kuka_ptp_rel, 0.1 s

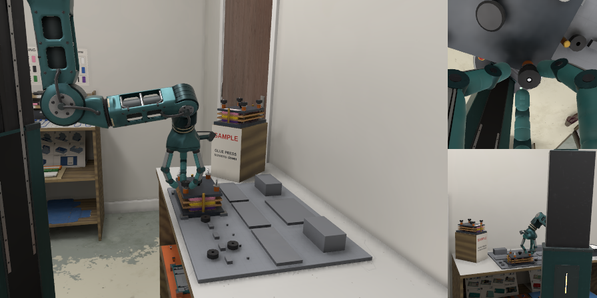R joints -25 -5 104 39 -91 103, 307 182 100, 0 0 -100, 26 -96 0, 34, tips 0 -24 152, 24 14 153, -21 12 152. Torso joints 832. Base. Camera 567 -718 425, -16 96 -24, 98 17 3

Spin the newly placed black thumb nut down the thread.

PTP_REL {A1 0.12, A2 -0.93, A3 0.89, A4 -0.03, A5 -0.06, A6 -0.11}
GRIP(30.8)
